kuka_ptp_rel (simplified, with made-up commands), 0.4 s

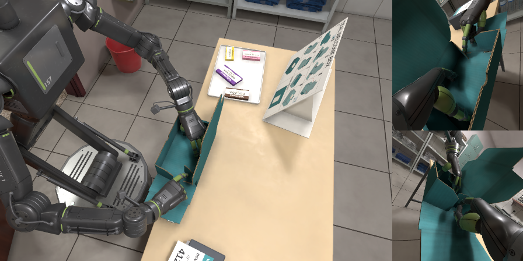R joints 30 34 -33 73 101 -52 -72, 538 -155 803, 20 40 -90, 38 81 45, 0, tips 33 78 95, 28 109 121, 5 41 64, -10 38 59, -22 38 55. L joints 43 23 -54 90 43 -62 7, 523 38 816, 1 -1 -100, -73 68 -1, 93, tips 15 7 124, 24 -101 125, 6 -101 125, -10 -40 66, -22 -39 60. Torso joints 428. Base. Camera 706 -499 1759, -16 53 -83, 96 29 0

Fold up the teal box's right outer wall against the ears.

R: PTP_REL {A1 -3.44, A2 -3.80, A3 2.06, A4 1.22, A5 -1.52, A6 9.01, A7 -2.19}
L: GRIP(95.4)
L: SET_middle({middle_x -0.3, middle_y -1.2, middle_z 0.1})
